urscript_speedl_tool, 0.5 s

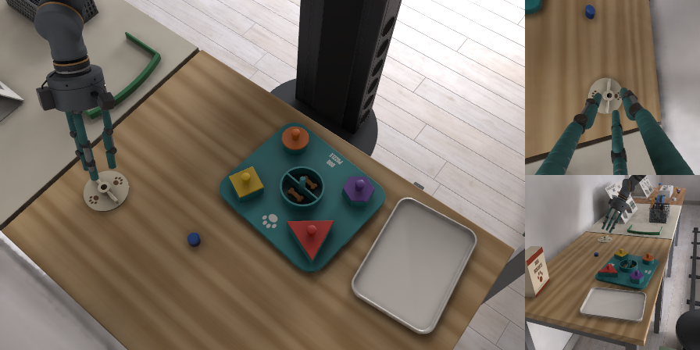R -356 922 518, 4 85 -53, 6 -53 -84, 44. Camera 996, -2 88 47, 100 2 0

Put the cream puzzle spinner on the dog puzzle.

speedl(in_tool([0.000, 0.000, 0.032, 0.00, 0.00, 0.00]), a=5)
rq_move(168)
